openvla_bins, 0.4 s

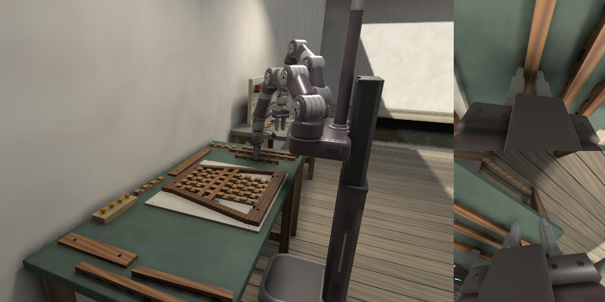R 333 -141 1737, -1 94 33, 92 -12 37, 34. L 168 31 1557, -1 94 33, 39 -30 87, 21. Base. Camera 566, 1 -94 -33

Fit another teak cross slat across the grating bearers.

128 128 128 128 128 128 93 127 117 124 128 126 127 0 128 128 128
